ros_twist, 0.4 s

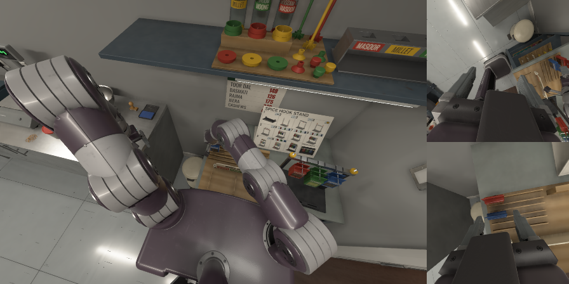R 524 128 156, 46 -2 -89, 0 -100 2, 67. L 254 424 391, 0 1 -100, 76 -65 0, 94. Base. Camera 10 20 985, 52 12 -85, 24 -97 0

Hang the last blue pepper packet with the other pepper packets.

right_twist: {linear: {x: 0.005, y: 0.008, z: -0.029}, angular: {x: 0.01, y: 0.00, z: -0.01}}
right_gripper: {position: 0.067}
left_twist: {linear: {x: 0.000, y: -0.001, z: 0.000}, angular: {x: 0.00, y: 0.00, z: 0.00}}
left_gripper: {position: 0.094}
cmd_vel: {linear: {x: 0.000, y: 0.000}, angular: {z: 0.000}}
